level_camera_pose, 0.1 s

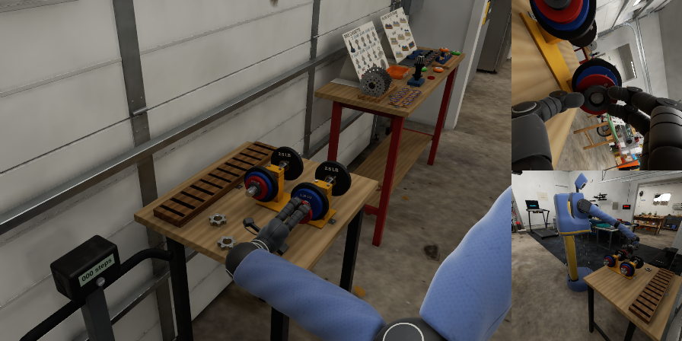R 121 726 1009, 56 0 83, 35 -91 -23, 35, tips 0 -31 159, 15 26 160, -15 27 160. Base. Camera 831, 0 50 86, 100 -1 0
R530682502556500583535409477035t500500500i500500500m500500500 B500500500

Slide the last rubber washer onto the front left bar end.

R532681504556500583535409477021t500506498i500496498m500495498
